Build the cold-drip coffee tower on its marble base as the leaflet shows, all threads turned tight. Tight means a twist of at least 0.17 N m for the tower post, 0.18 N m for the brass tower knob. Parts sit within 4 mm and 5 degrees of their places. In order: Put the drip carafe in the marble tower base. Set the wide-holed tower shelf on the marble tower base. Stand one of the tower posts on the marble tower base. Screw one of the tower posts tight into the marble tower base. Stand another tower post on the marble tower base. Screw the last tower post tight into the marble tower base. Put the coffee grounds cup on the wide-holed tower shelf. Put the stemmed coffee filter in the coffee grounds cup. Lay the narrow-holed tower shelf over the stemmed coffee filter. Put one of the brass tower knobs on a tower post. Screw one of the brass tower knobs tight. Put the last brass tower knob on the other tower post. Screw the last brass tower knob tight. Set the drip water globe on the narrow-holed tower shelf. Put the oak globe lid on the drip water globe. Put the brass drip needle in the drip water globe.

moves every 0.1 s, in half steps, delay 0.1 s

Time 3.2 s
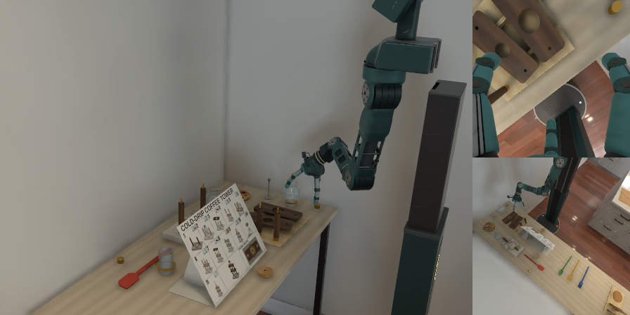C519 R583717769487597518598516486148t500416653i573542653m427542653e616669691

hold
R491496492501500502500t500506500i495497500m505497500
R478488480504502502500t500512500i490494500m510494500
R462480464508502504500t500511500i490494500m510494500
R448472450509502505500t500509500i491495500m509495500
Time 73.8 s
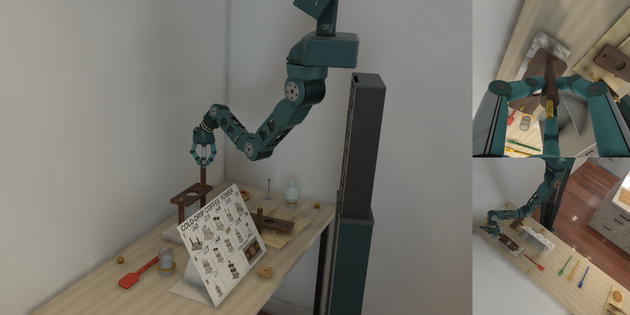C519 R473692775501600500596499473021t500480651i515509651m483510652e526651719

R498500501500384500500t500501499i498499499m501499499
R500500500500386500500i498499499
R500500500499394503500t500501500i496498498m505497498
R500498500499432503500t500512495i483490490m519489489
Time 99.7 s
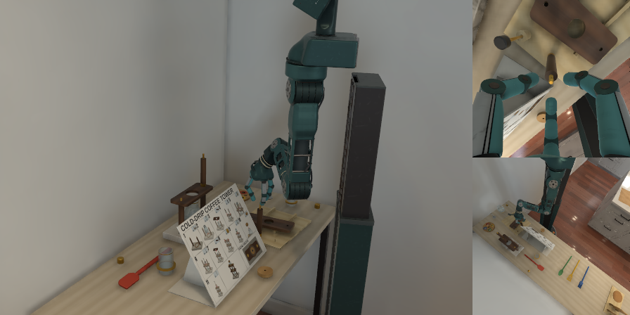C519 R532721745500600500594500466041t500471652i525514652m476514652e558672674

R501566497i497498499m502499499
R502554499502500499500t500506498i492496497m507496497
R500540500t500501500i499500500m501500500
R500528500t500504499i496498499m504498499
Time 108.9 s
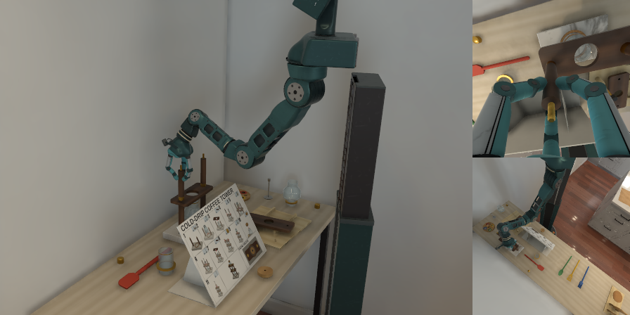C519 R452692738500600500598500518017t500484651i514508652m484509651e520657702

R499500498500576500500t500521488i473485481m527483481
R499498498500548500500t500507497i490494495m510494495
Rt500499500i501500500m500500501
R499500498t500499500m499501500
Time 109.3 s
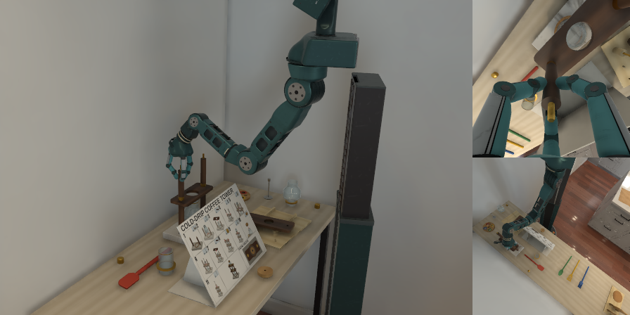C519 R453692738500600500597500475019t500483652i515508652m484509652e520658699

R499500498500492500500t500499499i501501499m499501499
R499502498500454500500t500498499i501501499m499501499
R502500499500412500500t500494500i505503500m496503500
R500500500500390500500t500493500i506503500
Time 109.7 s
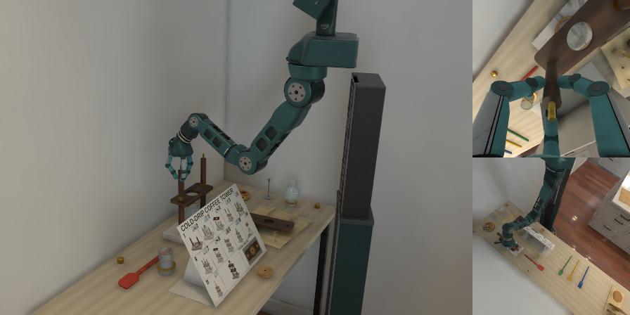C519 R453692738500600500600500496024t500481651i517510652m482510652e520657701

R499498503500384500500t500498501i502501501m500500501
R499500503500384500500
R499500503498392501500t500501500m501499500
R498500501498432501500t500504500i495497500m504498500
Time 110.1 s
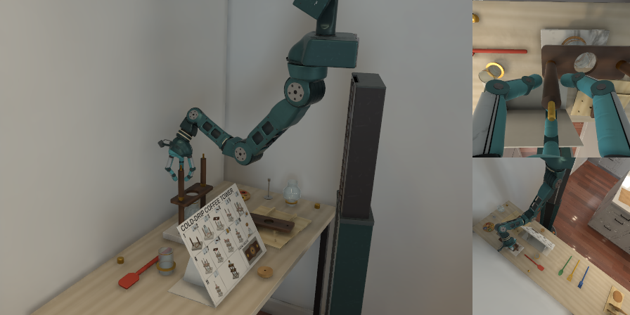C519 R453692738500600501571499570030t500477652i521512653m480511653e514649710

R500498500498482501500t500503499i495497498m504497498
R502500499500542500500t500512495i484491492m516491492
R502498499502588499500t500502501i499499500m500500501
R499500498500612500500t500508497i489494495m512493494
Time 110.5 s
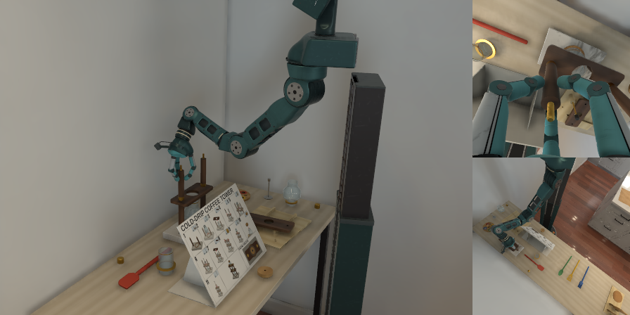C519 R453692738500600500572500570020t500481651i515508651m484509651e515651708

R499500498501616502500t500516492i480488488m522487487
R499500498501616502500t500520488i474485482m527484481
R499500498500608500500t500514492i481489488m520488487
R497498499500568500500t500504498i494496497m507496497
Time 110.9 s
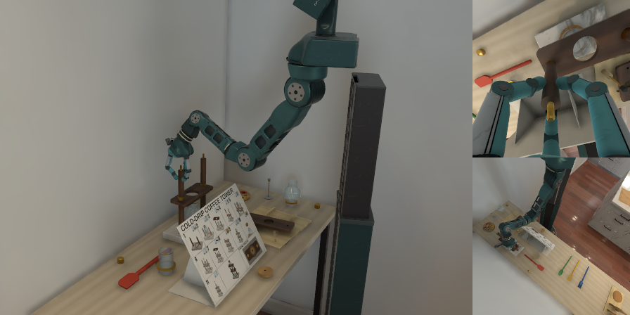C519 R453692738500600500600500495018t500483651i514508651m484509651e520658700

R497498499503518501500t500499500i501500500m499501500
R497498499502458499500t500498500i501501500m498501500
R500500500500412500500t500498501i502501500m498501500
R500500500500388500500t500497500m498501500
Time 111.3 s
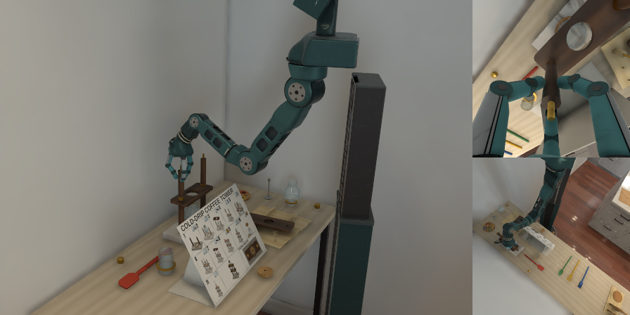C519 R453692738500600501600500495023t500480651i517510652m483510652e520657701

R498500501498384501500t500499500
R498500501498384501500
R500500500500392500500t500501501i499499501m502499501
R500498500500430500500t500498501i501500500m500500501
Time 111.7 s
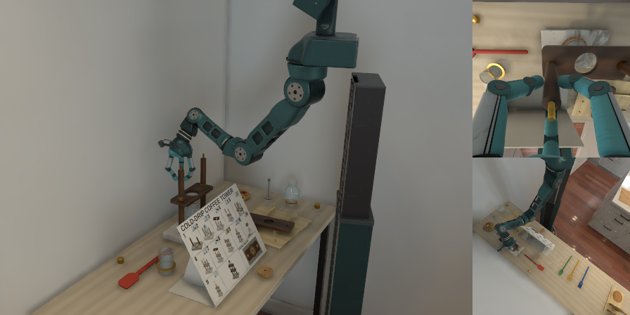C519 R452692738500600500572500570025t500479651i517510652m481511652e514649710

R500498500500480500500t500506498i491495496m510494496
R500500500500542500500t500501500i499499500m502499499
R500500500500590500500t500506498i492495497m510494496
R502500499500612500500t500515493i481489488m522487487
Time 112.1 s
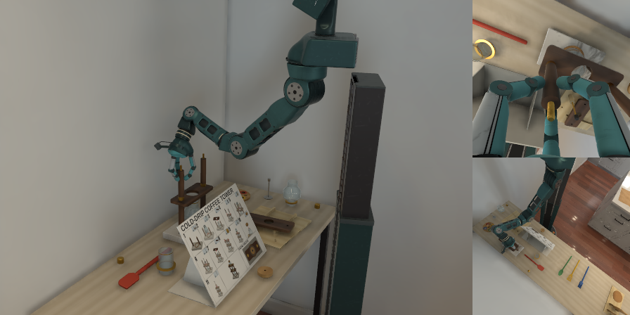C519 R452692738500600500572500570022t500481652i516509652m483510652e516651708

R499500498500616500500t500523487i472484479m530482478
R499500498500614500500t500520489i475485482m527485481
R497498499501608502500t500518490i477487484m524486483
R497498499503570501500t500517491i478487485m523486484
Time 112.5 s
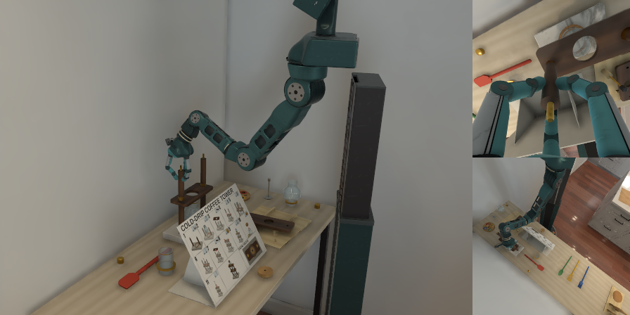C519 R453692738500600499600500496018t500482651i514508651m485509651e520658700

R497498499503530501500i479487486
hold
hold
R497498499500498500500t500513494i483490490m518490489
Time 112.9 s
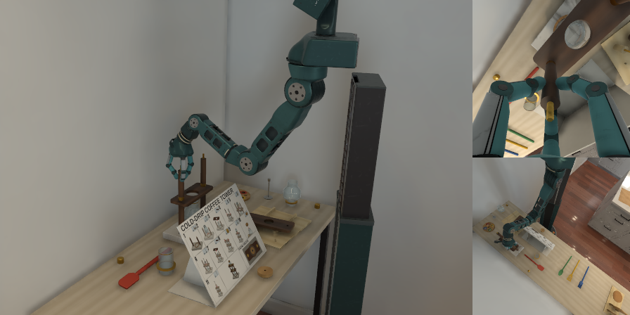C519 R453692738500600500597500474018t500482651i514508651m485509651e521659698

R497498499500490500500t500504498i494496497m506496497
R497498499500452500500t500499500i501500500m499500500
R497498499500410500500t500499500
R497500499500386500500t500498500i501501500m499501500
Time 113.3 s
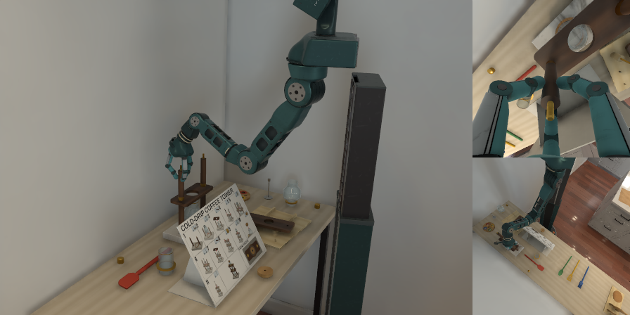C519 R453692738500600500600500505022t500480651i516509652m484510652e520657701

R498500501500384500500t500500499i499499499m500500499
R499500503500384500500
R498498501498392501500t500500502i501501501m499501501
R498498501498432501500t500501502m498501501
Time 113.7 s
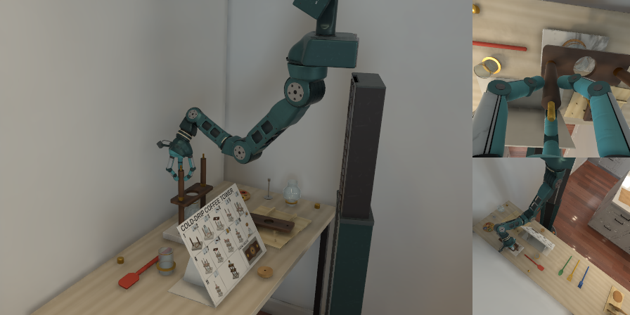C519 R452692738500600500565500576023t500480651i517510651m482510652e514649710

R500500500500482500500t500499502
R502500499500542500500t500508495i487492493m514492493
R502500499500588500500t500520489i473484483m528484483
R502500499500612500500t500523487i471483480m530482479
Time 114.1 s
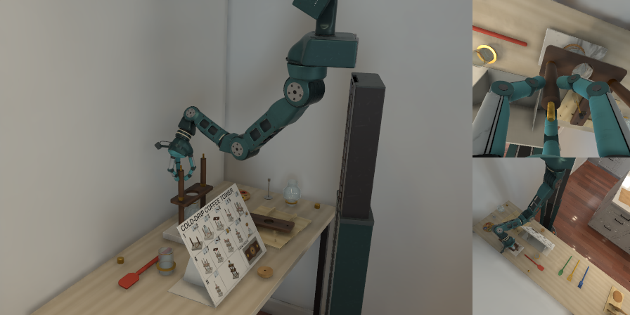C519 R453692738500600500578500563018t500483651i514508651m484509651e516651708

R499498498500616500500t500521489i473484482m528484481
R499498498500616500500t500520489i474485482
R499498498503610501500t500515493i480489488m521488488
R499498498503570501500t500505498i493496497m508496497
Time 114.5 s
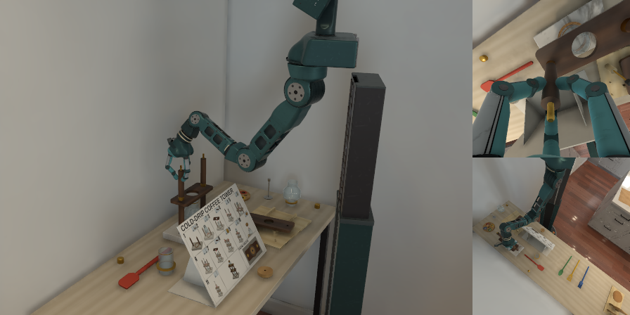C519 R453692738500600500599500487018t500483651i514508651m484509651e520658700

R497498499501520502500t500499500i501500500m500500499
R497498499500458500500t500499500m499500500
R499500498500412500500t500498499i501500499m499501499
R500500500500388500500t500498499i501500499m498501499
